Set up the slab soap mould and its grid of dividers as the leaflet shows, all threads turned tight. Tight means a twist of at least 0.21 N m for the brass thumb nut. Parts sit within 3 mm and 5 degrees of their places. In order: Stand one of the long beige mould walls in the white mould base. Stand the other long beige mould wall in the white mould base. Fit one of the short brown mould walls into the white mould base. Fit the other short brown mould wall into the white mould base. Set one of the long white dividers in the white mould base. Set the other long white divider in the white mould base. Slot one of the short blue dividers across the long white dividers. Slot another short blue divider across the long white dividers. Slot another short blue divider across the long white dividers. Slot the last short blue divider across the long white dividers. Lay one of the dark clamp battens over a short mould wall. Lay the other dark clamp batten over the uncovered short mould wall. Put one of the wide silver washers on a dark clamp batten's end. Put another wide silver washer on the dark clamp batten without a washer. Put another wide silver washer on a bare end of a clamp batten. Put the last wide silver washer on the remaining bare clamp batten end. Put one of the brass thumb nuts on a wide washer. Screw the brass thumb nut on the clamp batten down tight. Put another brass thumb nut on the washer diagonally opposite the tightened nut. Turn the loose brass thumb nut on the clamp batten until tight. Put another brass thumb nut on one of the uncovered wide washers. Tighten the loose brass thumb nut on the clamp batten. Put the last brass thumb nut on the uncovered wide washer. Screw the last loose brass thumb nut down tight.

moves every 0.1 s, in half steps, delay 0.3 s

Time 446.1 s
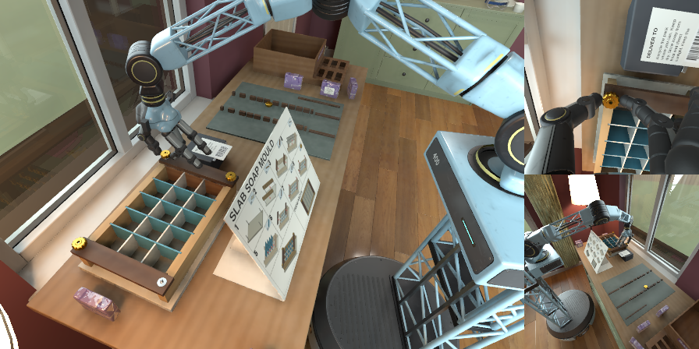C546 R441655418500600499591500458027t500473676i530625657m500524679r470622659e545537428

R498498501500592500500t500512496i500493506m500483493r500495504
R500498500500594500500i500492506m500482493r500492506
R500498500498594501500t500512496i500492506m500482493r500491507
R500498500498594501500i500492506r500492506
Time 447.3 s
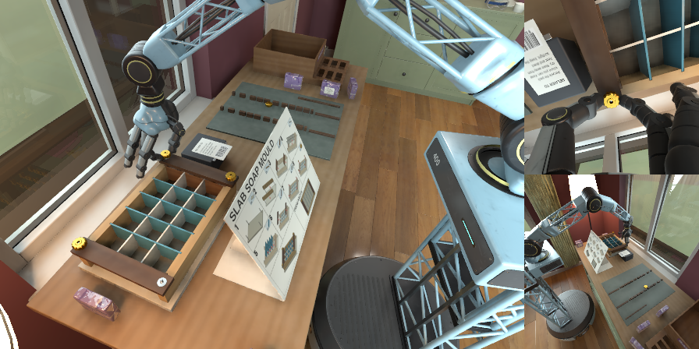C546 R441655418500600500421500438024t500475675i530601673m500522678r470604672e540525409

R500498500499598498500i500498501r500496502
R500498500500598500500r500495502
R502498499500598500500
R502498499500598500500
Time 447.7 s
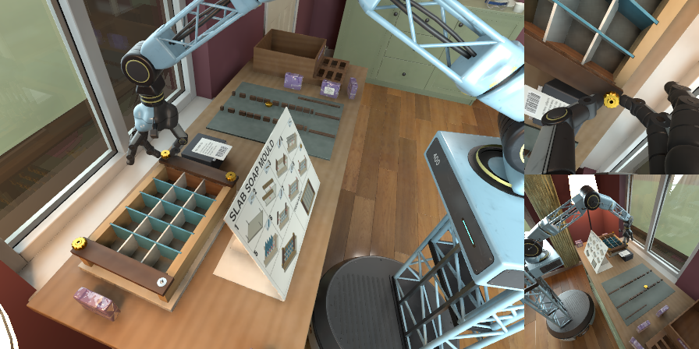C546 R441655418500600500400500504024t500475675i530596676m500522678r470599674e537523402

R502498499500600500500
R502498499500600500500
R502498499500598500500
R502498499500598500500
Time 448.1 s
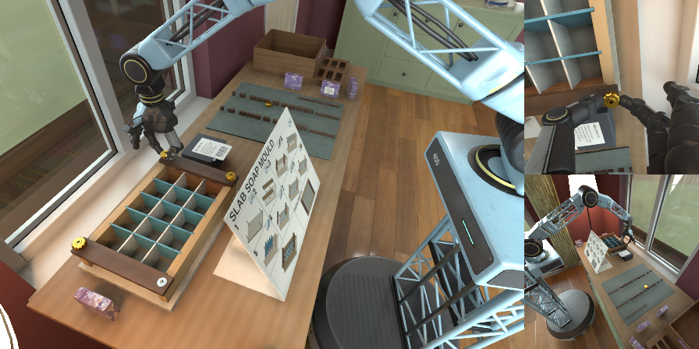C546 R441655418500600500428500569024t500475675i530595676m500522678r470595676e535522393

R502498499500598500500
R502498499498598501500
R502498499500598500500e493502471
R502498499500598500500
